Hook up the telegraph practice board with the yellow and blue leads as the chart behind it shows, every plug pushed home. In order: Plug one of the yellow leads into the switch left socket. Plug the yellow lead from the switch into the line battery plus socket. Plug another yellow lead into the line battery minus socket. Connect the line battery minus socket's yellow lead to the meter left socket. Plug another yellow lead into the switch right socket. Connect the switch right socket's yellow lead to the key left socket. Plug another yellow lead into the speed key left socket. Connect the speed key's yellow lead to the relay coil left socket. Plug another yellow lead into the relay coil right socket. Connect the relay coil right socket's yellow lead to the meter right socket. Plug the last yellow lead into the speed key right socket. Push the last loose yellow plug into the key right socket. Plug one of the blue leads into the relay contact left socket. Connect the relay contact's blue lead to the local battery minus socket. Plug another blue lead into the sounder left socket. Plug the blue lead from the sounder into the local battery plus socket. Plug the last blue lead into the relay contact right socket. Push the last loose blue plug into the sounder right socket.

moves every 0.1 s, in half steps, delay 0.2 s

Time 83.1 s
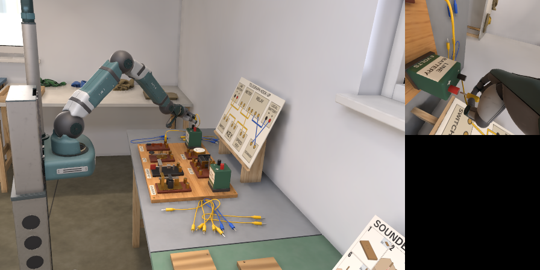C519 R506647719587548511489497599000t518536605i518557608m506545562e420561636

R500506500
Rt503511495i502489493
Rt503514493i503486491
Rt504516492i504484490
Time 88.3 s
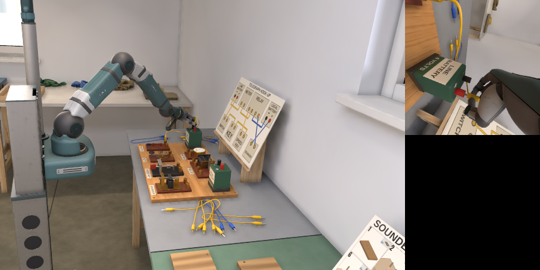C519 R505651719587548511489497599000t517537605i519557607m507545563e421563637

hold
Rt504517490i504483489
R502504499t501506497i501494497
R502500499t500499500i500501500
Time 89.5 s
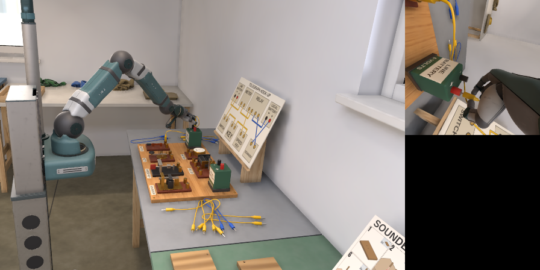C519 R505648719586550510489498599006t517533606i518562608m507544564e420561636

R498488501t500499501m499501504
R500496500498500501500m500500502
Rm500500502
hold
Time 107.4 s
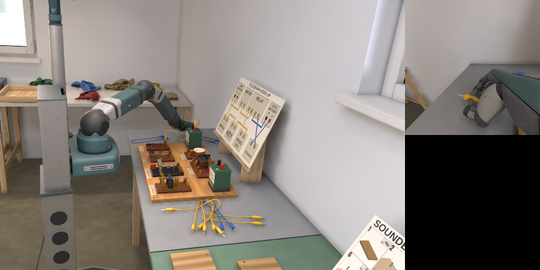C519 R489682783479565573596498529001t518535607i518556608m507545563e440597672

hold
R500500500
hold
R504492503
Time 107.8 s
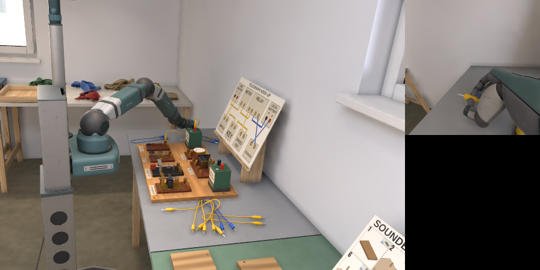C519 R489679783479565573596498529001t519535607i518556608m507545563e439595672

R515480510
R527464520500502500500
R539450529500502500500
R544444535500504500500
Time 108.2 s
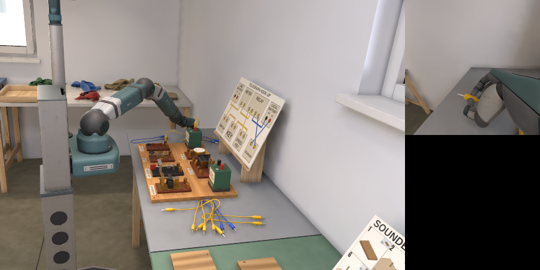C519 R491676784479565573596498529001t519535607i518556608m507545563e440595672

R547446536
R542454532502502499500
R531468524502502499500
R522482515
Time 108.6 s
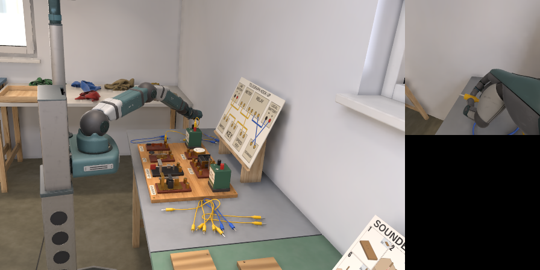C519 R500664792481565573596498527000t519535607i518556608m507545563e442600672

R515492508
R509498504
R506500503
hold
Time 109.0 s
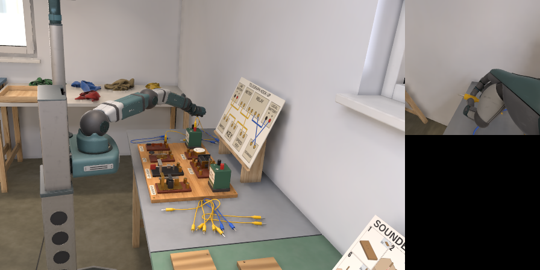C519 R504661795482565574597498526000t519535607i518556608m507545563e443608673

hold
hold
hold
B492500500
B478500500
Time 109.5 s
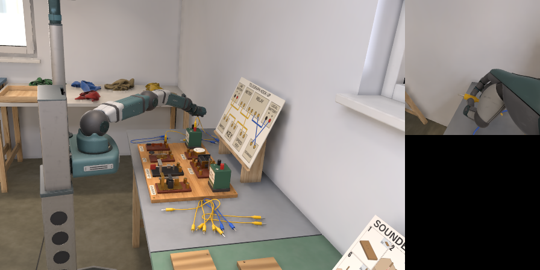C519 R505661796482565574597498526000t519535607i518556608m507545563e444610673

B463500500
B453500500
B447500500
B446500500
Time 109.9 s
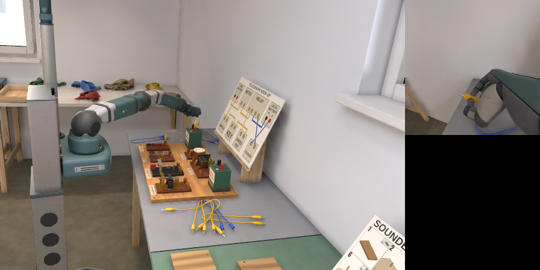C519 R494661791482565574597498526000t519535607i518556608m507545563e436610670

B451500500
B462500500
B477500500
hold
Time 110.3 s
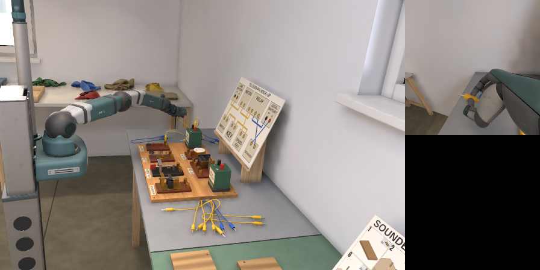C519 R473661782482565574597498526000t519535607i518556608m507545563e415610661

hold
hold
hold
hold
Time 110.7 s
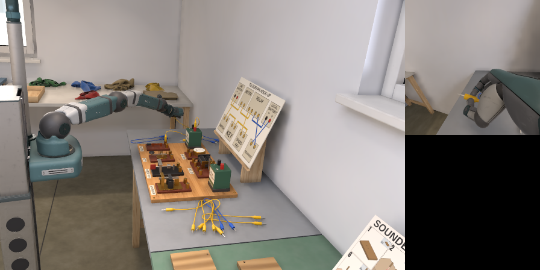C519 R471661781482565574597498526000t519535607i518556608m507545563e409610658

hold
R507482496500500500500
R515460490500502500500
R524436485500504500500
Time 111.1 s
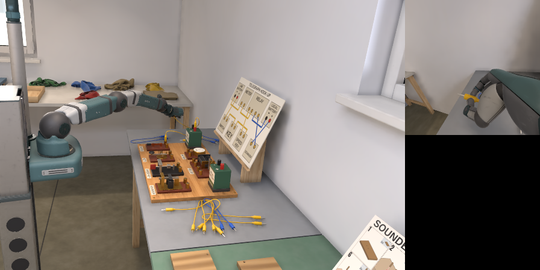C519 R471661781482565574597498526000t519535607i518556608m507545563e409610659

R532422483500504500500
R535412481500506500500
R536406478500506500500i505478482
R537402475500506500500
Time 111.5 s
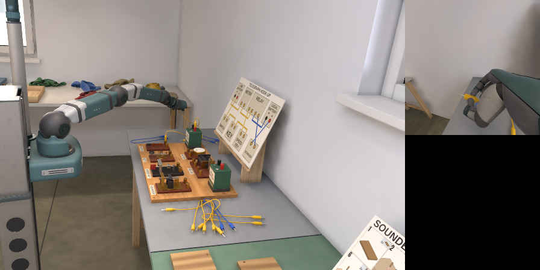C519 R477646778484565575597498523000t519535607i518556608m507545563e411603657

R535402476500506500500
R529404470
R521404463500504500500
R507404455500504500500
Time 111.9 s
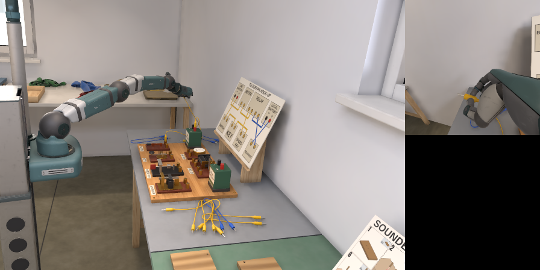C519 R484625773487565575598498518001t519535607i519556608m507545563e413597654

R495408446500504500500
R483416439
R471422434498502501500
R464428431
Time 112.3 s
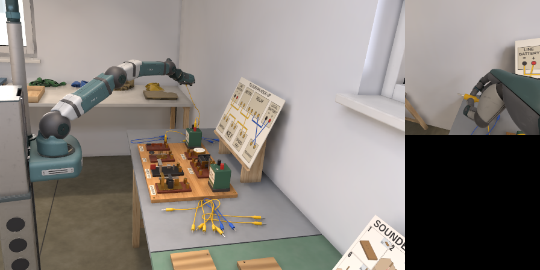C519 R485604763490564576599497515001t519535607i519556608m507545563e411580646

R462430430
R459432429500502500500
R457432430
R458432432
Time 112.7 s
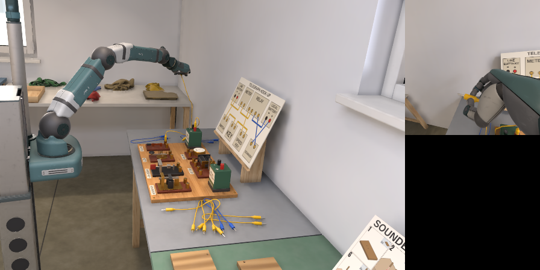C519 R477589747491564576599498514001t519535607i519556608m507545563e402558633

R459432433497500499500
R455430438496498497500
R447428445495496496500
R437428464492490493500
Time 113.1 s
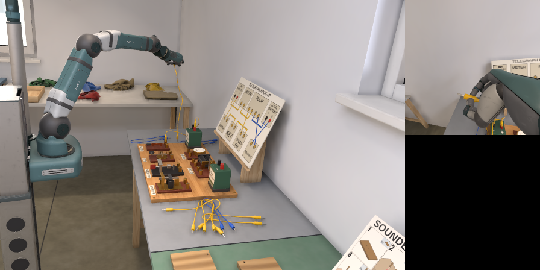C519 R468574732492564576599497513001t519535607i519556608m507545563e392545618

R431428485490484490500
R425434509489478483500
R423442526487474480500
R423448538487472480500
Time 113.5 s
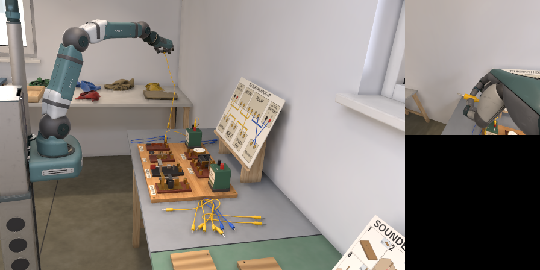C519 R454558726490569571597491523001t519535607i519556608m507545563e383539608

R425454543489472479500
R431458540491474480500
R439464534492476481500
R454474525493484488500
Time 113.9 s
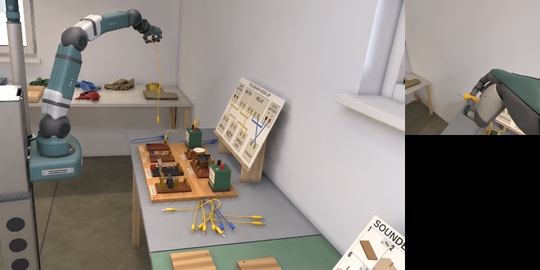C519 R439547733487577562587479544001t519535607i519556608m507545563e380539610

R471482518496490493500
R482490512500494496500
R488494507501496497500
R492496502
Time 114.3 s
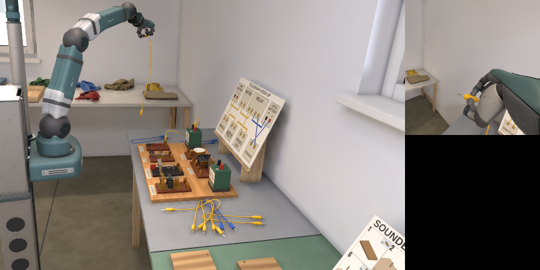C519 R430542737487581557580474555001t519535607i519556608m507545563e380540614

R496498502500498500500
hold
hold
R501500497500500500500
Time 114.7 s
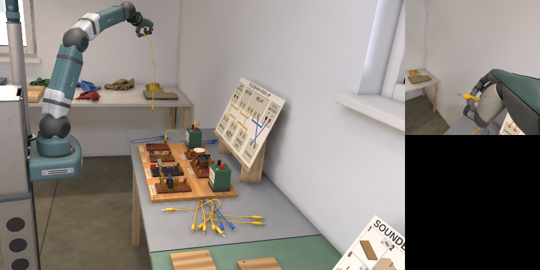C519 R429542738487581557578473556001t519535607i519556608m507545563e380540614

hold
hold
R500500500
hold
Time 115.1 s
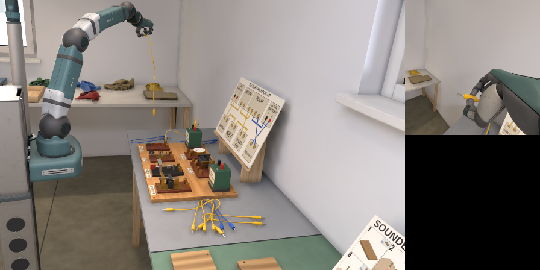C519 R429542738487581557578473556001t519535607i519556608m507545563e380540614

hold
hold
hold
hold
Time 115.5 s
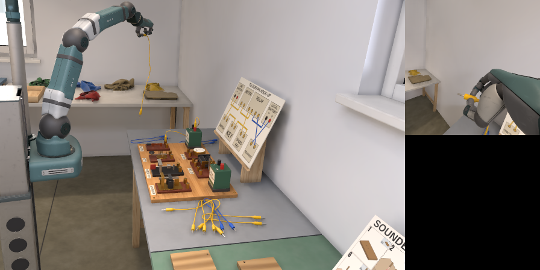C519 R429542738487581557578473556001t519535607i519556608m507545563e380540614

hold
Rt502523484i505477481
hold
hold
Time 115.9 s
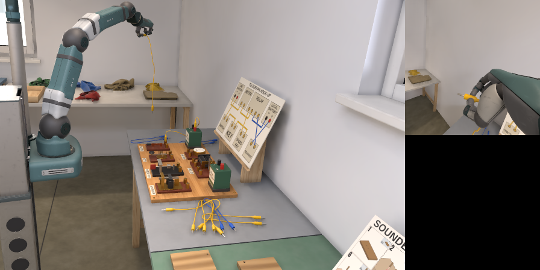C519 R429542738487581557578473556001t519535607i519556608m507545563e380540614

hold
hold
hold
hold
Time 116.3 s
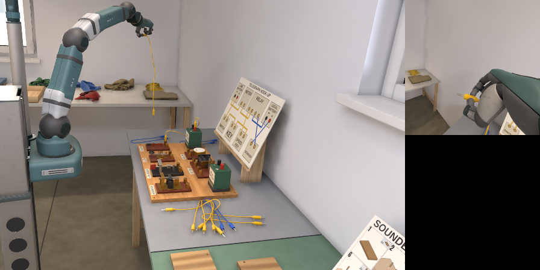C519 R429542738487581557578473556001t519535607i519556608m507545563e380540614

hold
hold
hold
hold
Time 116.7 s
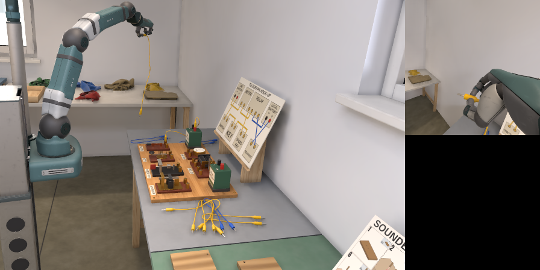C519 R429542738487581557578473556001t519535607i519556608m507545563e380540614

hold
hold
hold
hold
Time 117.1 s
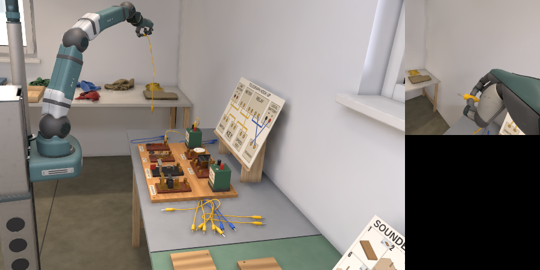C519 R429542738487581557578473556001t519535607i519556608m507545563e380540614

hold
hold
hold
hold
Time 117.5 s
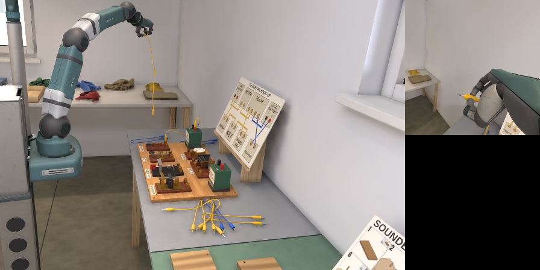C519 R429542738487581557578473556001t519535607i519556608m507545563e380540614

hold
hold
hold
hold
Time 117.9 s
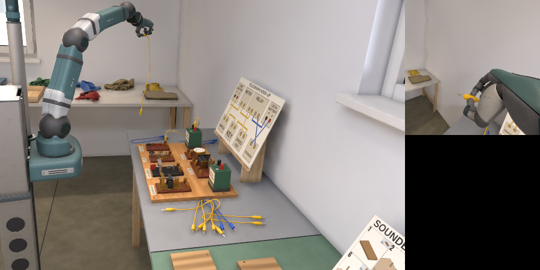C519 R429542738487581557578473556001t519535607i519556608m507545563e380540614

hold
hold
hold
hold
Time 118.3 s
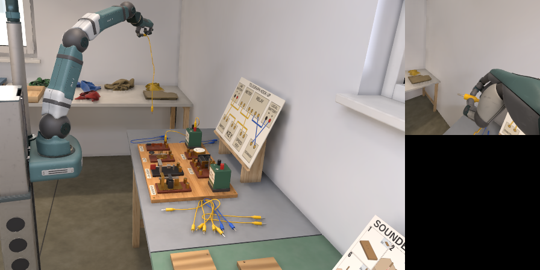C519 R429542738487581557578473556001t519535607i519556608m507545563e380540614

hold
hold
hold
hold
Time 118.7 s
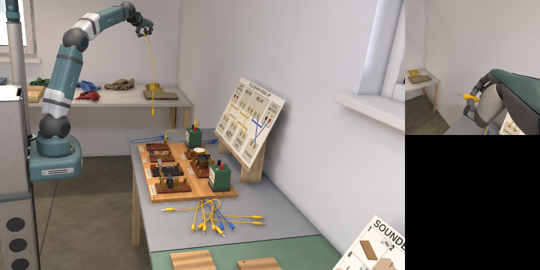C519 R429542738487581557578473556001t519535607i519556608m507545563e380540614

hold
hold
hold
hold
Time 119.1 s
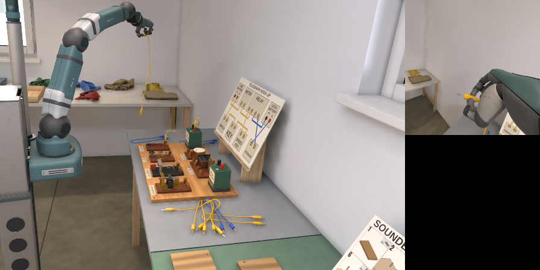C519 R429542738487581557578473556001t519535607i519556608m507545563e380540614

hold
hold
hold
hold
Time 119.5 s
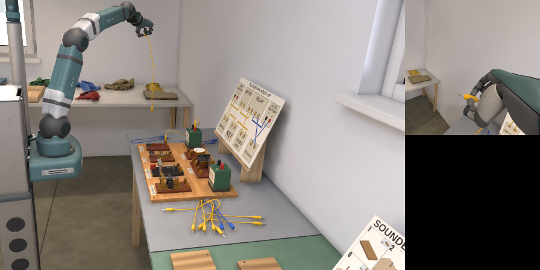C519 R429542738487581557578473556001t519535607i519556608m507545563e380540614

hold
R504502507501498497500
R509506516503498494500
R513510525506496490500
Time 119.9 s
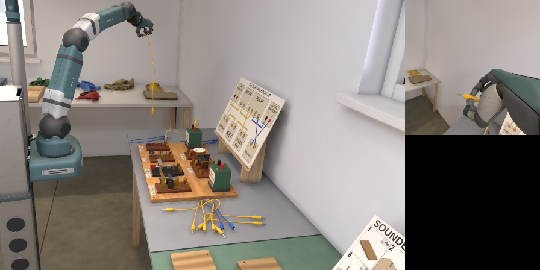C519 R429542738487581557578473556001t519535607i519556608m507545563e380540614

R517512532507496487500
R521516539508496485500
R525520546511496483500
R528524555513494477500
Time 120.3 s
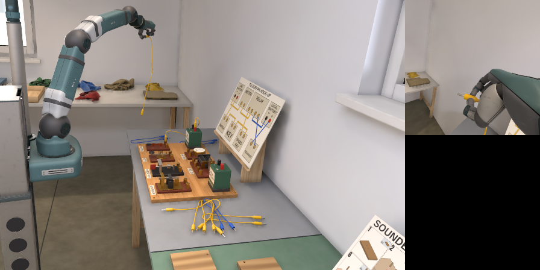C519 R432544744492579560574464557001t519535607i519556608m507545563e381542617

R532526562515494474500
R537530571516494471500
R539536576516494466500
R541550580516494462500
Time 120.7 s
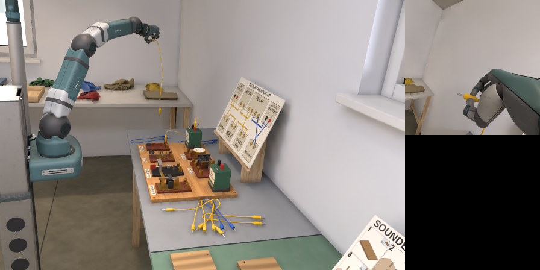C519 R439549757503574568564446556001t519535607i519556608m507545563e385546625

R541562580516496459500
R536572569512498459500
R532580558508498461500
R529584545506500460500
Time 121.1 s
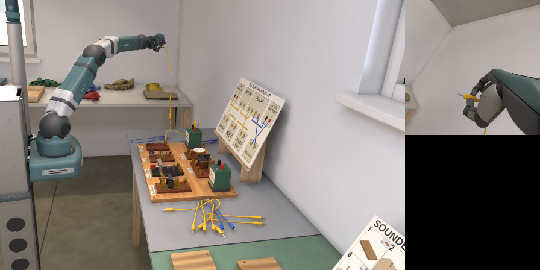C519 R448561775520563575543425551001t519535607i519556608m507545563e391557638

R529586537503502460500
R530590527500504459500
R531592515496506459500
R528596496488508461500
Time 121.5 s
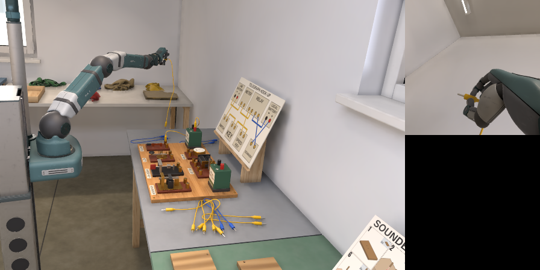C519 R455579785539552576518415548001t519535607i519556608m507545563e396570648

R525598479483508464500
R529594466477510467500
R533588457472510470500
R538578448470510473500
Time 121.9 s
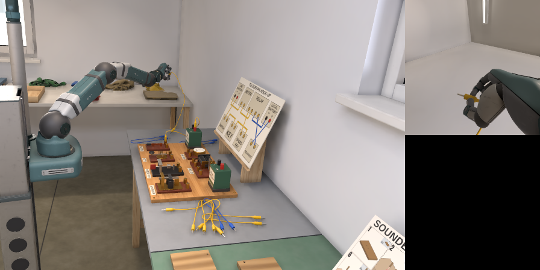C519 R462600783557545569497418557001t519535607i519556608m507545563e399577652

R543568440468510474500
R548562437462510477500
R554558432459510479500
R557552425459510484500
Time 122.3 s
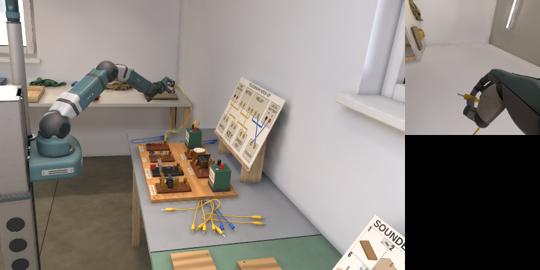C519 R471617771571545553486435575001t519535607i519556608m507545563e401575649

R562548421459508488500
R559544425462508493500
R555540429466506496500
R550534436471506497500
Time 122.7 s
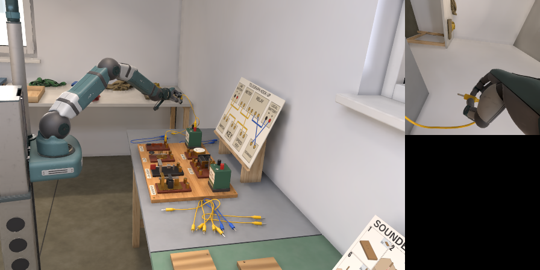C519 R484629754580549534485463591001t519535607i519556608m507545563e405571644

R546530443475506500500
R542530447478504501500
R538526452479504500500
R533524459484504500500
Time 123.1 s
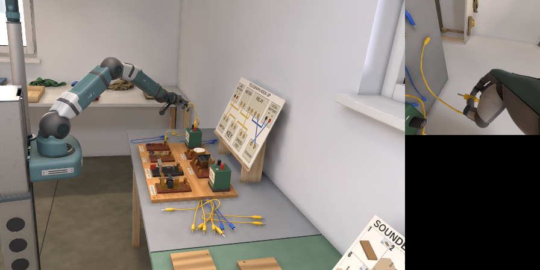C519 R494636740582554520488483598001t519535607i519556608m507545563e408569640

R527522467489504501500
R521518475494504501500
R514514483
R508508489
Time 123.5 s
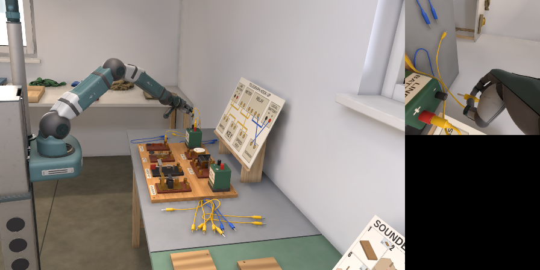C519 R501642732582556512490493599001t519535607i519556608m507545563e412570638

R505504493500502500500
R504502495
hold
hold
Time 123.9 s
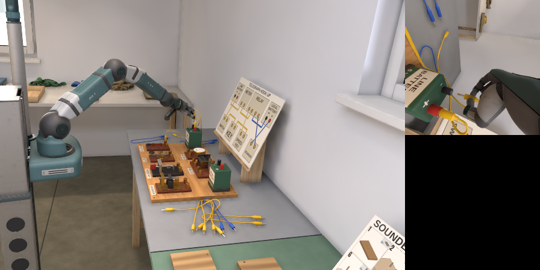C519 R503643730582556511491494599001t519535607i519556608m507545563e413570638

hold
hold
hold
hold
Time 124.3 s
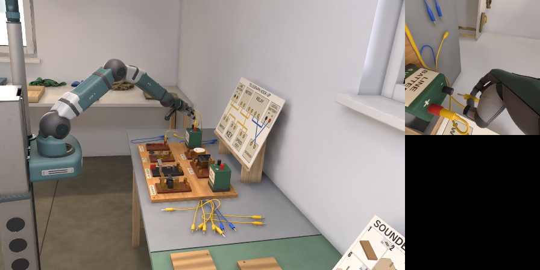C519 R503644730582556510491494599001t519535607i519556608m507545563e413570638

R496504497502500499500
R495510498
R497510499
R500510500
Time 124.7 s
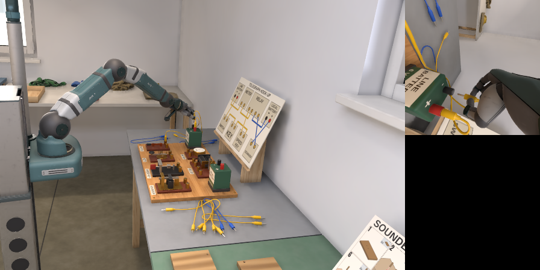C519 R502644729583555511491493599001t519535607i519556608m507545563e413570638

R499508498
R499506498
R500506500
R500506500
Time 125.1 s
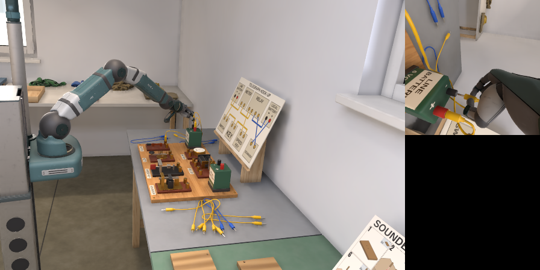C519 R502646729583555511491493599001t519535607i519556608m507545563e413571638

R500506500
hold
hold
hold
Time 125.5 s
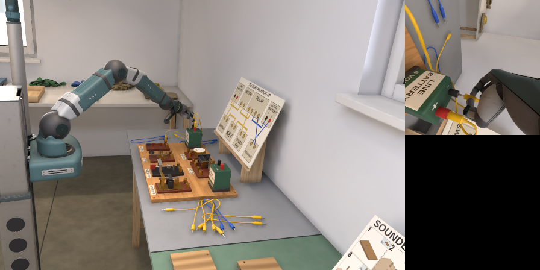C519 R502647729583555511491493599001t518535607i519556608m507545563e413572638

R502502499
R502506499
R500506500
R500508500
